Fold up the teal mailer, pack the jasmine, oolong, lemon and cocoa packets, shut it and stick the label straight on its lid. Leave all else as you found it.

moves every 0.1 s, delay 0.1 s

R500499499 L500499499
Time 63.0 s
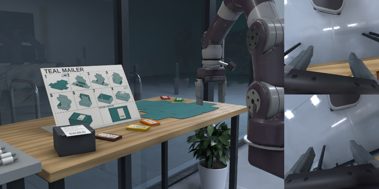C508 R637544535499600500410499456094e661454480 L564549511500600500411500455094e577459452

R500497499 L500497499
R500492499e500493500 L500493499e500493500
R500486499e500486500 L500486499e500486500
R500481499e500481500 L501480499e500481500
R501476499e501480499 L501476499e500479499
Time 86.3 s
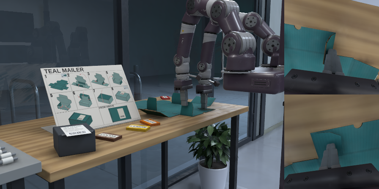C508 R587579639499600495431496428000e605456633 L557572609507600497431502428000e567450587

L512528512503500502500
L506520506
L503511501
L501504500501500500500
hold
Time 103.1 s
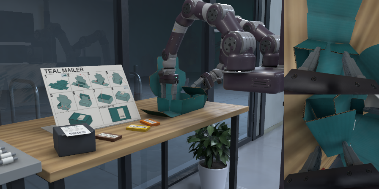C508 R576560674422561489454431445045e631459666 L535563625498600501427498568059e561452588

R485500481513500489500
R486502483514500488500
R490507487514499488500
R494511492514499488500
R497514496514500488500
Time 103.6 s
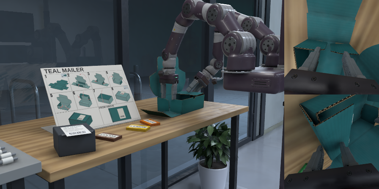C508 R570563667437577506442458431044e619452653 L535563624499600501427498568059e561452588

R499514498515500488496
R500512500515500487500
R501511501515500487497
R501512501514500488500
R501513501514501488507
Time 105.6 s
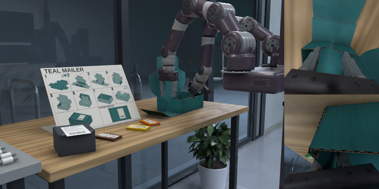C508 R572574672473583548437523426026e602459636 L534558622499600502425498566059e562448585

R502503501 L488494488506487504500
R502504501502500498494 L488497487506486505500
L487499487507486505500
L488501486507485505495
R502504500501501499500 L487501486507485505500
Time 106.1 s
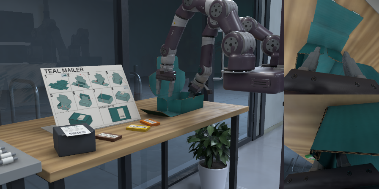C508 R572574672473583548437523426024e602460636 L526557614487598514410482540054e561444577

L487501486507486504492
L488501486508486504500
L488501486508486505491
L488501486507487505500
L487500487508486504492
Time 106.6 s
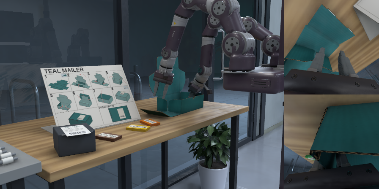C508 R572575672473583548437522426024e602460636 L520558608475594523405472515037e559443572

L486500486508486504500
L486501485508487504492
L486501484508486504500
L487501485508487503492
L489500487508489500500
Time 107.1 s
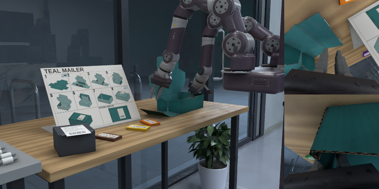C508 R572575672473583548437522426024e602460636 L512559599462588530407466482013e556444567

L492500489507491497500
L492501489508491495494
L492502488509490493500
L491504488510489492495
Re496505499 L491506488510489491500e490509485
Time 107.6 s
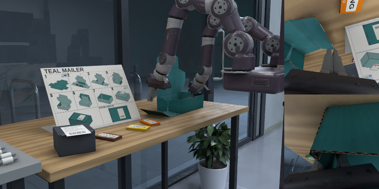C508 R572575672473583548437522426024e602460636 L507560593467587538410483461000e549445561

L492508489510489491500e488511485
L494510490510489491500
L495513493511489491500
L498516495511490490500
L499516498511490489500
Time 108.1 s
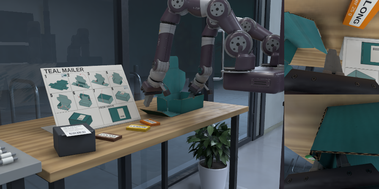C508 R572575672473583548437522426024e601459637 L504567589473584548418506444000e539452555

L501516500510490489500
L502517501510491488500
L502517502510491488500
L502515502510491487500
L503511502510491487500
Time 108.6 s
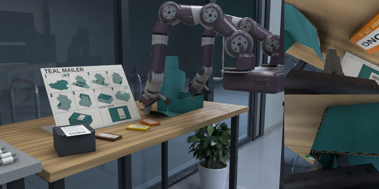C508 R572575672473583548437522426024e601459637 L504576590483579559434535434000e530463552

L503507502508492489500
L502503500504496494500
L501500500
hold
hold
hold
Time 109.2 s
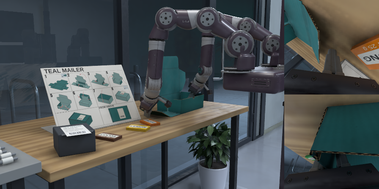C508 R572575672473583548437522426024e601459637 L505578590487576564443547433000e528467550

L509486516
L517472532501501499510
L520464532505501496509
L520463526510501492540
L519470522512500489534
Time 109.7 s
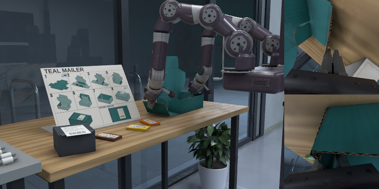C508 R572575672473583548437522426024e601459637 L512564603492572569446555437025e534456557

L519480521513500489540
L520490522512501491531
L521497524510501492500
L523503525506500495493
L524507526502500498484
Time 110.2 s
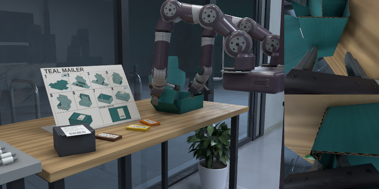C508 R572575672473583548437522426024e601459637 L524561617502558581456573448057e535458563

L521504523496500504500
L519500520491501509488
L517499517488501511500
L515502515486500512500
L511507511485500512500
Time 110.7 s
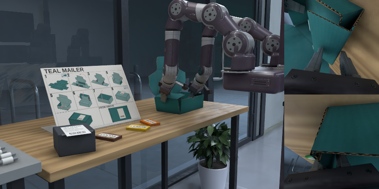C508 R572575672473583548437522426024e601460637 L532561626492570571446557438045e548453576

L507512506485500512500
L504514503485500512500
L502513501485500512495
L501512499486500512500
L500512498486500512493
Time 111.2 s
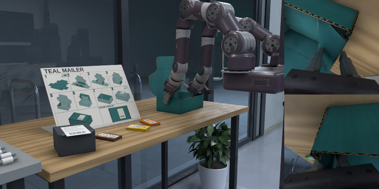C508 R572575672473583548437522426024e601459636 L534569628473583548436522426045e560453585

L499512498485500513500
L499512498485500513500
L499512497485500512507
R501503502502500498512 L498512496485500512500
R501502504 L493507494486499512495
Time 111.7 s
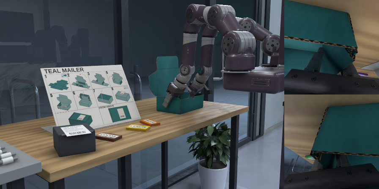C508 R572575672473583548437523426025e601460636 L534574628456585528434491425045e568458596

R500500507501501499515 L488502491488499511500
R501498508 L486501489493500507500
R504499507 L489502488497500503500
R504502505 L492504490
R504507504502500500500 L495507493
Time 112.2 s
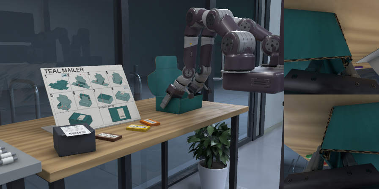C508 R572575674474584548437523426043e602459638 L529576625448584519436477427042e568460598

R504508504 L496508495
R504509504 L497509496
R504510503
R503509503 L498508497500500501503
hold
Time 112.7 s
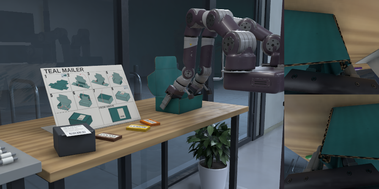C508 R572576674474584548437522426042e601461638 L529577624449584516437476426044e567461599

R502507503502501499506 L498507499502501502504
hold
R501507502502500500504 L498506499501501502504
hold
R501506502503500501492 L498506499502501503492
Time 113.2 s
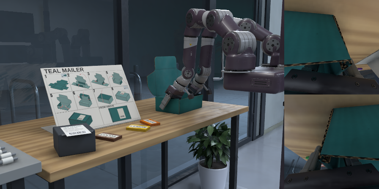C508 R573576674475584548437523426050e601461638 L529577624449585517436476427050e567461599

R501506503 L497506498
R502506503502500501494 L497506497501500502495
R502506504
R503505505503501501507 L497505497501500503509
R502502503 L498503499
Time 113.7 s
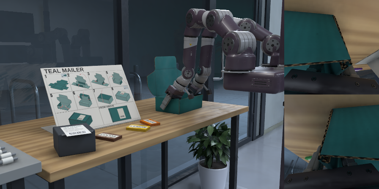C508 R573576674475585547437522426049e601461638 L529577624449584516437476427048e567461599

R500498500 L500499501502501502492
R496492497503500500493 L503493504
R495486495 L504487506
R497488496 L502488504
hold
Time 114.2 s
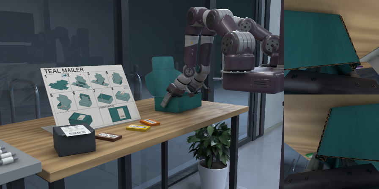C508 R571572672475583549436524427041e602457635 L531573626448583518436476427041e570458598

hold
hold
hold
hold
R500503500 L495503496500500501497
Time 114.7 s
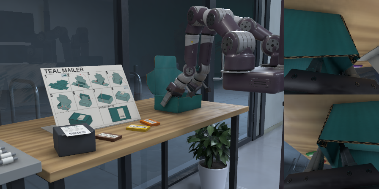C508 R571572672475583549436524427041e601457635 L530573626448583518436476427041e570458598

R500507501500501501500 L490507493500501501496
R502507503 L490506492
R505504505 L493504493500500500503
R505506505501500500497 L496506494
R505510504 L498510495
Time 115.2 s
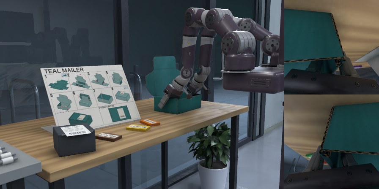C508 R571574673473583549436522427042e601460637 L527575624448583520435477427042e566460597

R505512504 L498512496
R505511503 L498512496
R504511503 L498511497
R504511503501501498503 L499510497499500501503
R503510503 L499509498499500502500
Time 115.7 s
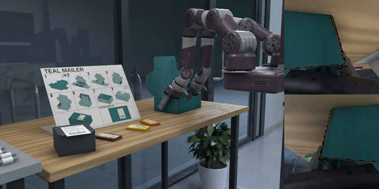C508 R571576673474584548435522427044e601461637 L527577623449584519435477427045e565461597

R502509502502500498503 L499509498499500503503
L499508499
R500507501503500501504 L500508500500500502504
R500507502 L499507500
R501507502503499501492 L498507499501500503492
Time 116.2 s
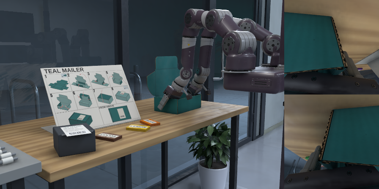C508 R571576673476584548435523427052e600461637 L527577623450585518435477427052e565461598

R501507502
R502507503502500501500 L498507499
hold
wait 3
R502507503503500501495 L497506499501501503495
R501506503503500501504 L496506499501501503504
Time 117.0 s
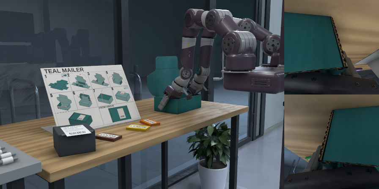C508 R571576673476584548436523427043e600461637 L527577623450585518435477428041e565461598

R500502501 L497502500
R498498499503500500493 L500498502
R495492496 L502491505501500503493
R494486495 L504486506
R498488496 L504489503
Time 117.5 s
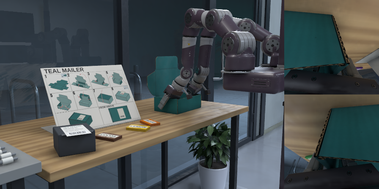C508 R570573672476584549436524427041e601458634 L528574625448584518436476427041e567459597

hold
R500499499 L501499500
hold
hold
hold
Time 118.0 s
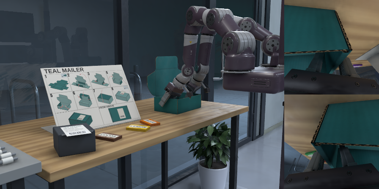C508 R569572671475583550435524428041e601458634 L528573626447583519436476427041e568458597

hold
R499488497500500501500 L502488501
R497476495 L504476502501501499500
R496471493498499502500 L505470502502501498500
R494471492496499504500 L504469502503501497500
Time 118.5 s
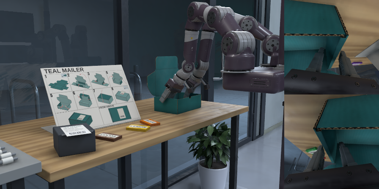C508 R568562669473583548435521427041e604450631 L530562627449584521434478428041e570450594

R493477491492498507500 L503473502506502493500
R493483491488496509500 L503478502509503489500
R494487491486496509500 L502482498511504487500
R495488490486496508500 L501485493510503487500
R498489488487498500500 L497492484502501488500
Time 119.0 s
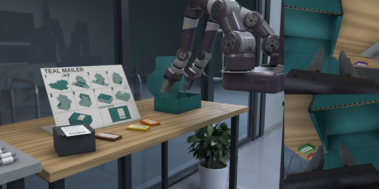C508 R564554665458586529439497421041e613442633 L531553626466587536429502430041e569441579

R499490488489500491500 L494499479493500489500
R498493490491501489500 L494500485491500491500
R498498491494501492500 L496502490493499494500
R499500492495501494500 L498505489493499496500
R500500492496501494500 L499505488493499496500
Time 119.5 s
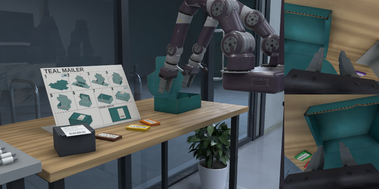C508 R563551659473595515437494423041e614440631 L528554618480595523430503429041e563439577

R500500491496501493500 L498503488494499496500
R499503488494502490500 L496504485491499493500
R498506485492503487500 L495505481488499490500
R498506484491503486500 L494505479487499489500
R499503484492503486500 L495503481489498489500
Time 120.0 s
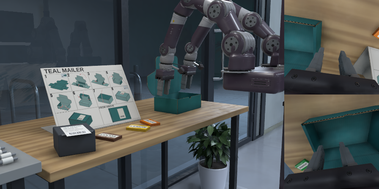C508 R562553652494600503433498426041e608444630 L525556608496600504432500427041e558442577

R500501490496502491500 L498501487493499493500
R501500496
hold
hold
hold
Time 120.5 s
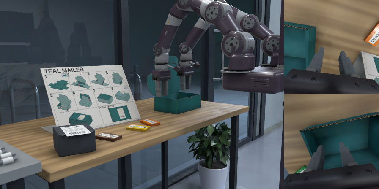C508 R562554650500600501432500427041e606446630 L525556606500600500432500427041e555443577

hold
hold
R501500500 L501500500
hold
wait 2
B500504501
